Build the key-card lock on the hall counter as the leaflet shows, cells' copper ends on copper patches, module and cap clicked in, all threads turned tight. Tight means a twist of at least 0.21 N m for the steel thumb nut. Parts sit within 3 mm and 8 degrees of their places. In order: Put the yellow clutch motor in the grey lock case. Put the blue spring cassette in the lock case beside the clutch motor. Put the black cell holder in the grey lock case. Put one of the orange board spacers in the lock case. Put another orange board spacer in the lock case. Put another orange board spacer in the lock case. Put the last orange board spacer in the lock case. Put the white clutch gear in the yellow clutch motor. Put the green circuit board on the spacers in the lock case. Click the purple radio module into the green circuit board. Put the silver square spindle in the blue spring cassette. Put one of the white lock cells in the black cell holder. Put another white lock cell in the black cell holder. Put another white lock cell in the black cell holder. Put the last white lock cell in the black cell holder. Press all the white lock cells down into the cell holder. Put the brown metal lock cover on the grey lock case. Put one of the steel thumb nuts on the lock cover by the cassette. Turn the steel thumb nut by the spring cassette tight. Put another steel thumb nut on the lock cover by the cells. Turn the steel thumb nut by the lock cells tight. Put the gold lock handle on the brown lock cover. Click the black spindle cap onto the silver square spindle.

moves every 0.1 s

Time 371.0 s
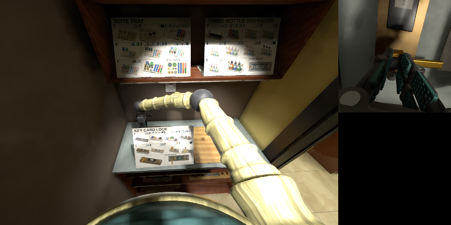C541 R444687422500600501491501400018e541581369

R500503499
R500505499e500506500
R500507500e500509500
R500509500e498508500
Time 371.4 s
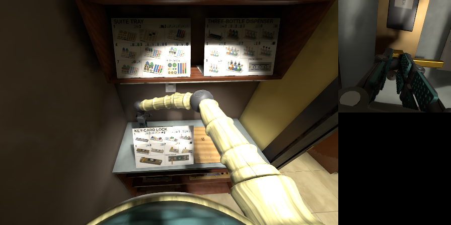C541 R444688422500600501491501400018e541582369

R500510499
R501512499
R501514499
R501515500
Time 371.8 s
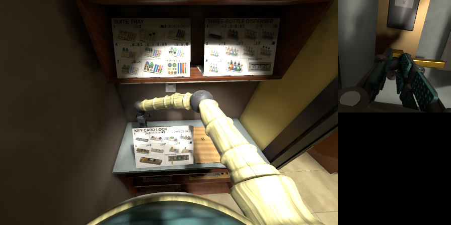C540 R444688423500600501491501400018e541582370

R501517500
R501519499
R499502502500500500500
hold
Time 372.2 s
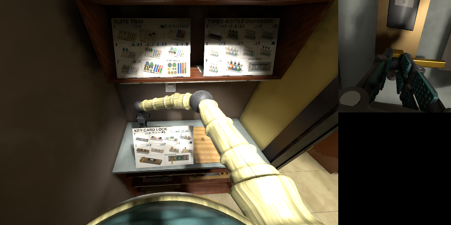C541 R444688423500600501491501400018e540582370

hold
hold
hold
hold
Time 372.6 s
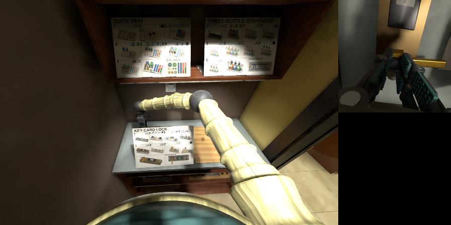C541 R444688423500600501491501400018e540582369

R501500500
hold
hold
R501499500500500500510
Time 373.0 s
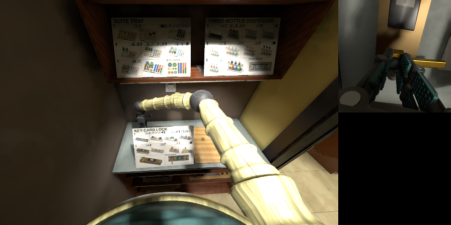C541 R444688423499600501491500400018e541582369

R501500500500500500508
R500500500
hold
hold
